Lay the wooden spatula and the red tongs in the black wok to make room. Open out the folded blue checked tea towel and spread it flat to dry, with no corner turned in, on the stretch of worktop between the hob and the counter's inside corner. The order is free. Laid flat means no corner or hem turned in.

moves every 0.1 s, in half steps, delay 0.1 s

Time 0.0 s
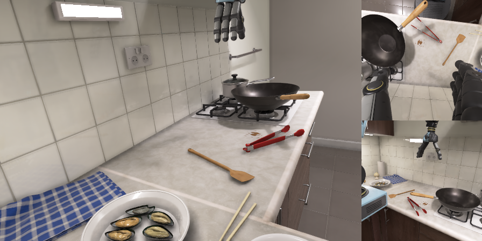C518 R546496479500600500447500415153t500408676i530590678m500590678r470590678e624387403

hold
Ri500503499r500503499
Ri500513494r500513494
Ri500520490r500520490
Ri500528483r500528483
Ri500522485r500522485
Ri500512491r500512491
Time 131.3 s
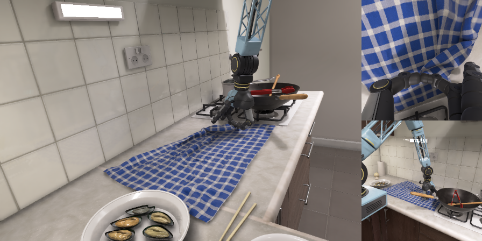C518 R546592484488598514436482575000t500487658i530608670m500506660r470606672e579419433

R500500500
R499500498
R492500489497500499500
R481502474496500497500
R471502463498500496500
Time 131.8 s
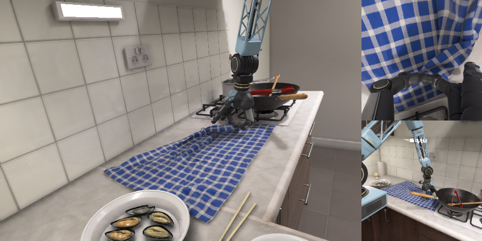C518 R546592483488599513436483575000t500487658i530608670m500506660r470606672e579419433

R466500457498500496500e458504452
R467500454496500497500e460504451
R467502456496498497500e466504457
R473500467498498496500e475504466
R480500475498500496500
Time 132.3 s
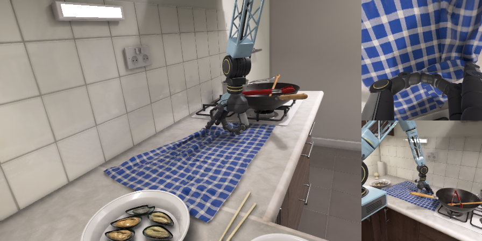C518 R537593472491599510435487575000t500487658i530608670m500506660r470606672e569420422

R491500487
hold
hold
Rr500502498
R499500498t500502498i500504497m500496496r500505496
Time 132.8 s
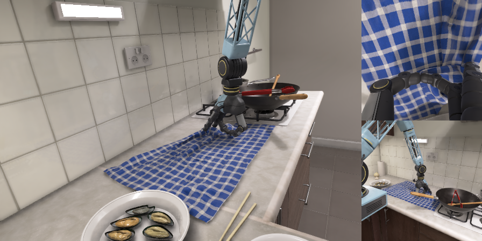C518 R535593469493599509435488575000t500487658i530608670m500506660r470606672e567420418

Rt500492500i500506496m500510499r500515489
Rt500486500i500513490m500519500r500515489
Rt500486500i500512490m500519501
Rt500490501i500510491r500506495
Ri500505496r500507494
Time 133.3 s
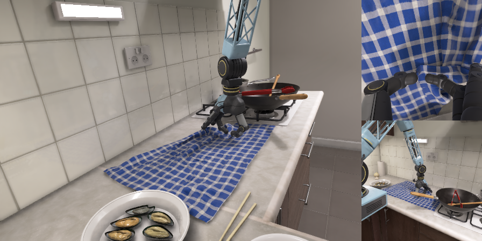C518 R535593469493599509435488575021t500477658i530619662m500521660r470618663e567420418

Rt500498500i500505496m500501500
hold
Ri500502498
hold
Ri500502498
Ri500503497
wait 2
R500482500t500497500m500504500
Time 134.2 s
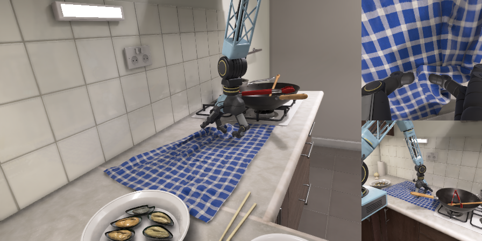C518 R535593469493599509435488575031t500472657i530623659m500526660r470624657e567420418

R501464502500496500500t500496500m500505500
R502460504500476500500
R506468508499454498500
R506482511498444496500
R506492511501442497500
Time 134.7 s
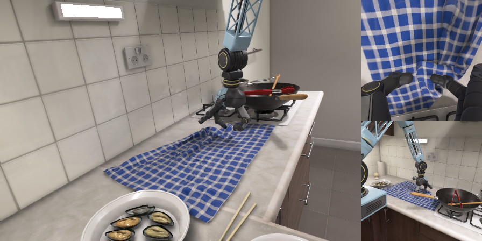C518 R535585469491599507423489562039t500468657i530622659m500530660r470624657e573415418

R505496509501440497500
R506498511499440498500
R506498511499442498500
R506498511500442496500
R505498509501442497500e519502526
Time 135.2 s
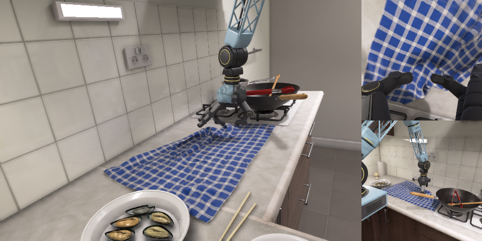C518 R537584472491600502401491511039t500468657i530622659m500530660r470624657e581414428

R505498509499442498500
R505498509498442496500
R506498511501442497500
R505498509501442497500
R505500509499442498500
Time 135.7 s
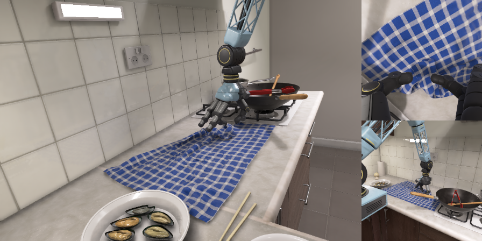C518 R538583474494600498411494456039t500468657i530622659m500530660r470624657e586415435

R506508511498442496500
R506518511501446497500
R504528507500466500500
R503530505500488500500
R501522502
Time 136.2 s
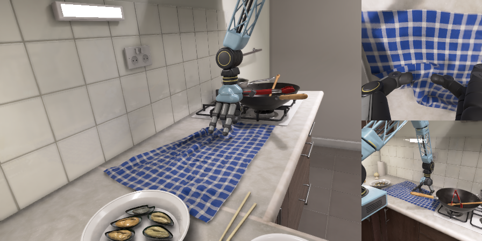C518 R539587477497600496442495419039t500468657i530622659m500530660r470624657e590419444

hold
hold
hold
R502512499
R504524498
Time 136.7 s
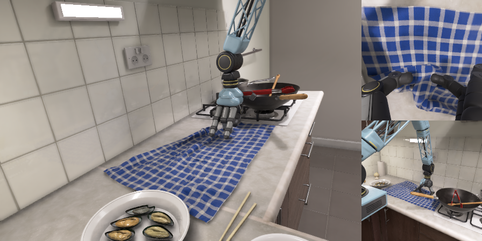C518 R539589477497600496442495419039t500468657i530622659m500530660r470624657e589421445

R504528498
R502524499498500501500
R499514498
hold
hold
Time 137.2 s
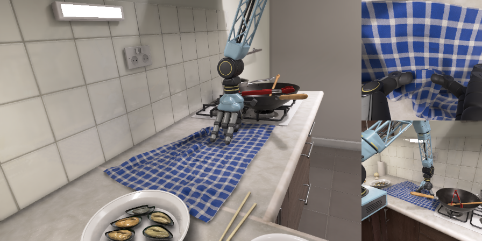C518 R540595477497600495442494419039t500468657i530622659m500530660r470624657e587425448

R502498499
hold
hold
R500502500
R500504500
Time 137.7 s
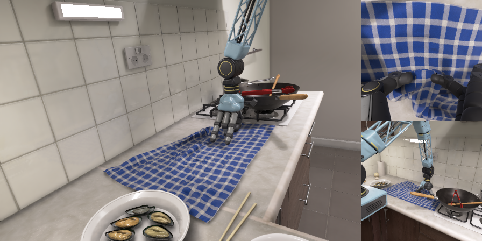C518 R540595476497600495442494419039t500468657i530622659m500530660r470624657e587424448

R500506500
R500506500
R500506500
R500506500
R500506500
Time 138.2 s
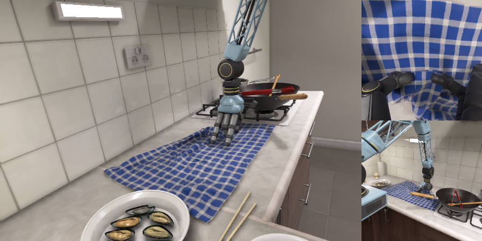C518 R540597476497600495442494419039t500468657i530622659m500530660r470624657e586425449

R500500500t500499501
hold
hold
Rt500499501
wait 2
Rt500500501i500502498
R500500500t500504500m500496500
Rt500505500m500495500
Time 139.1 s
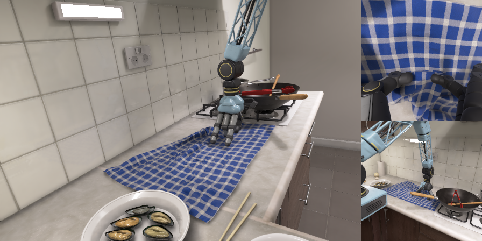C518 R540597477497600496442495419039t500468658i530622660m500530660r470624657e586426449

R500500500m500495500
Rt500503500m500495500
Rt500503500m500495500
Rm500495500
Rt500503500m500495500
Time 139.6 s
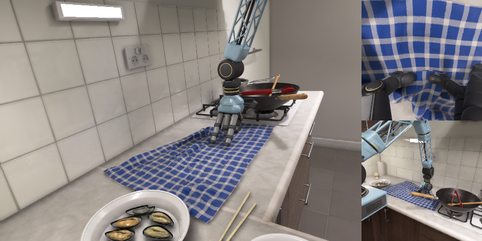C518 R540597477497600495442494419027t500473658i530621660m500523660r470624657e586426449

Rt500504500m500495500
Rt500504500m500495500
Rt500504500m500495500
Rt500504500m500495500
Rt500504500m500495500
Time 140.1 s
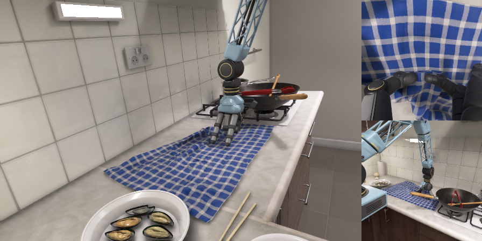C518 R540597477497600495442494419015t500477658i530621660m500516660r470624657e586426449

Rt500505500m500495500
Rm500495500
Rt500505499m500495500
Rt500505499m500495500
Rt500505499m500495500
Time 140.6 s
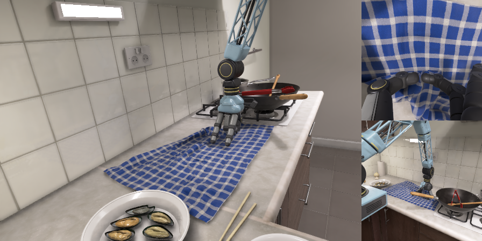C518 R540597477497600495442494419004t500482658i530621660m500509660r470624657e586426449

Rt500505499m500495500
Rt500503498m500496498
Rt500506496i500499500m500491495r500496503
Rt500509494i500495504m500487492r500492507
Rt500509495i500493506
Ri500494504r500492506
Ri500496503r500492506
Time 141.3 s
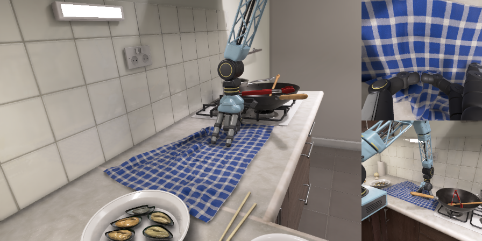C518 R540597477497600495442494419000t500484658i530614666m500508660r470619662e586426449

Ri500496503r500492505
Ri500494504r500492505
Ri500497502r500493505
Rr500492505
Ri500498501r500494503
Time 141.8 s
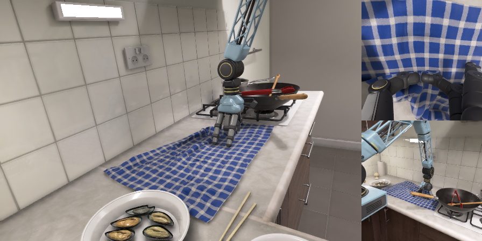C518 R540597476497600495442494419000t500484658i530609670m500508660r470608670e587425449

R501496502r500498501
R501484502i500498501r500496502
R501470502i500496502r500494503
R500460504i500496502r500495503
R499460507i500496502r500495502
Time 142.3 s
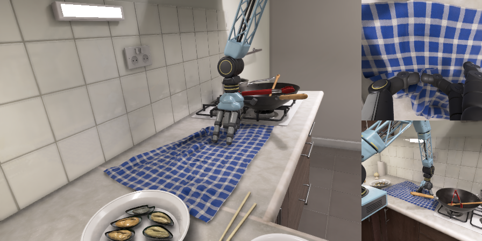C518 R540593477497600495442494419000t500484658i530605672m500508660r470603673e588423447

R499466507i500496502r500496502
R499476503i500496502
Ri500496502r500497501
R500498500i500497501
Ri500497501r500498501
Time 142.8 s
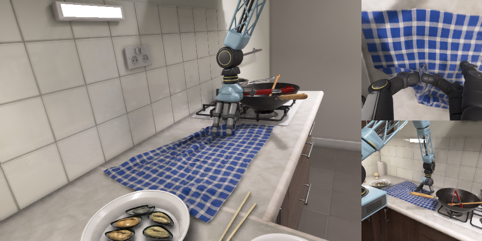C518 R540586478497600495442494419000t500484658i530599675m500508660r470597676e592419445

Ri500497501
Ri500497501r500499500
hold
R498504496495500503500
R497512490483500511500e529516541
R499518494481500515500e537524553
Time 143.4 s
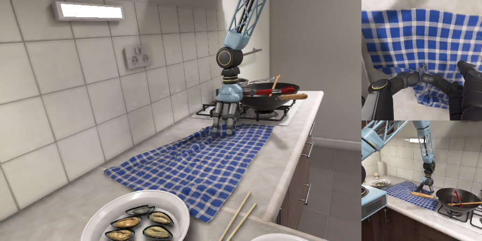C518 R539586478497600495442494419000t500484658i530594676m500508660r470594676e593419446

R503522501487500509500e528524544
R506524503e511520528
R506524503500500500500e496514514
R507522505504500498500e488510504
R506520506505500497500e483510498
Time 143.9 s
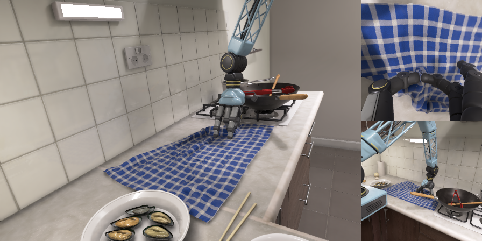C518 R540592477490598485443482420000t500484658i530594676m500508660r470594676e597425455

R502514504e484506495
R501506502e491502496
Re496500497
hold
hold
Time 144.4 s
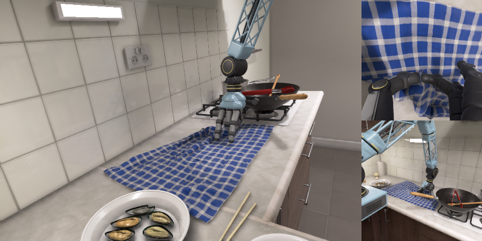C518 R541595478491599487443484419000t500484658i530594676m500508660r470594676e594426455

Rt500507496i500503499m500490494r500502499
Rt500499498i500513493m500501497r500512494
Rt500490499i500517491m500514499r500519490
Rt500486500i500522487m500519500r500523486
Rt500487501i500519487m500518502r500519487
Rt500492500i500513489m500510501r500513490
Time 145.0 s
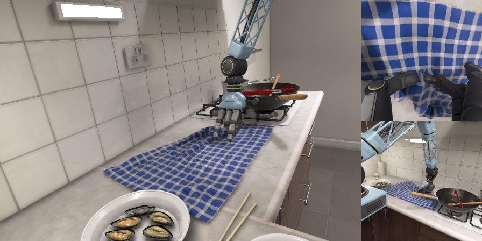C518 R541595478491599487443484419018t500478658i530611667m500518659r470612667e594426454

Rt500497500i500507494
Rm500501500
hold
hold
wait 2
R498506496509500495500
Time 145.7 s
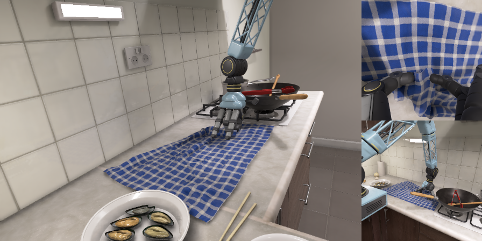C518 R541595478491599487443484419035t500470658i530625657m500528660r470624658e594426454

R497510495517500489500
R494504489513500491500
R493498490
R497494495504500498500
R496492493504500498500
